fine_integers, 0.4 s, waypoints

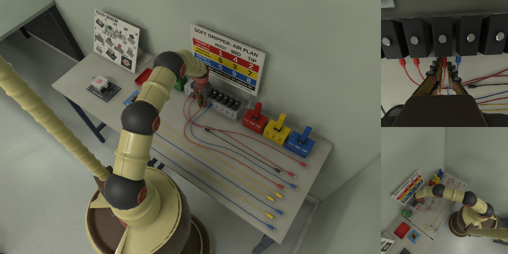R 608 397 901, 0 0 -100, 31 -95 0, 12. Base. Camera 109 -364 2135, 24 47 -85, 81 -58 -9
60786,39706,90059,30989,4968,-48,1203,0,0,0

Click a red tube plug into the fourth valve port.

62452,40209,90296,31005,4938,47,4,4,1,-2
